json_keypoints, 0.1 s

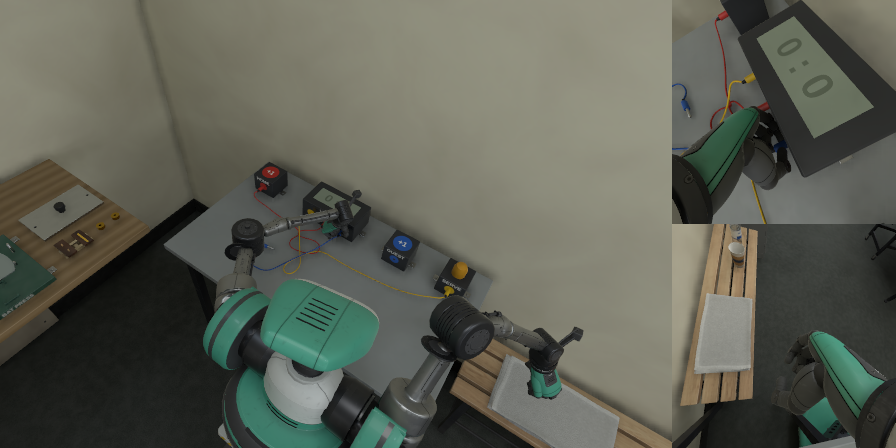R 499 -480 130, 35 20 -91, -41 -84 -34, 12, tips 17 28 106, 17 66 108, 7 44 74, -10 40 66, -21 39 60. L 660 279 33, 25 -34 -91, -2 -94 34, 0, tips 14 -38 105, 19 -60 107, 6 -45 63, -10 -43 56, -22 -42 51. Base. Camera -210 -198 1230, 57 33 -75, 57 -82 7
{"right": {"points": [456.7, -503.8, 239.7, 505.7, -466.1, 135.6, 492.5, -493.2, 124.5], "thumb": [17.4, 28.0, 105.9], "index": [17.3, 66.4, 107.5], "middle": [6.6, 43.8, 73.7], "ring": [-9.7, 40.2, 65.7], "little": [-21.5, 38.8, 59.6]}, "left": {"points": [629.9, 319.1, 142.2, 659.8, 269.3, 36.7, 660.2, 288.2, 29.9], "thumb": [14.4, -37.7, 104.8], "index": [18.6, -60.2, 107.4], "middle": [6.0, -45.4, 62.6], "ring": [-10.3, -42.6, 56.1], "little": [-21.9, -41.7, 50.9]}, "base": [0.0, 0.0, 0.000]}

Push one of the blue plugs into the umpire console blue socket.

{"right": {"points": [458.5, -503.9, 238.8, 507.2, -466.3, 134.5, 494.1, -493.1, 123.6], "index": [17.2, 66.3, 107.5], "middle": [6.6, 43.8, 73.8], "ring": [-9.8, 40.3, 65.8], "little": [-21.3, 38.8, 59.6]}, "left": {"points": [631.4, 318.6, 143.7, 661.2, 268.6, 38.3, 661.7, 287.4, 31.4], "thumb": [20.4, -56.3, 92.0], "index": [22.2, -39.9, 93.9], "middle": [6.0, -45.5, 62.6], "ring": [-10.7, -42.1, 55.9], "little": [-21.4, -41.7, 50.8]}, "base": [0.3, 0.0, 0.000]}
